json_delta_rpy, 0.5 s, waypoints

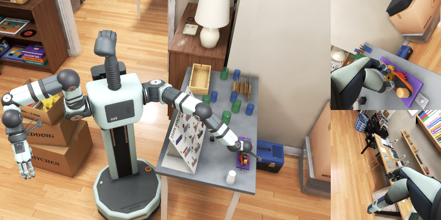R 382 -410 406, 0 0 -100, 100 0 0, 81, tips 13 -10 103, 18 89 104, 3 90 105, -11 90 102. L 422 620 71, 0 1 -100, 68 -73 -1, 22, tips 13 -23 104, 20 -56 105, 5 -59 106, -8 -34 55. Base. Camera 1174 -143 1382, -66 25 -71, 33 94 1

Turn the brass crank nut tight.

{"right": {"position": {"x": 0.4, "y": -0.1, "z": -0.2}}, "left": {"position": {"x": 1.0, "y": 0.6, "z": -0.5}, "rotation": {"roll": -0.1, "pitch": 0.1, "yaw": -26.3}, "grip": 0.03, "thumb": {"thumb_x": 1.2, "thumb_y": -15.3, "thumb_z": -4.3}, "index": {"index_x": -0.8, "index_y": 8.0, "index_z": -2.2}, "middle": {"middle_x": -0.5, "middle_y": 8.3, "middle_z": -3.0}, "ring": {"ring_x": 0.0, "ring_y": 0.0, "ring_z": -2.0}}}
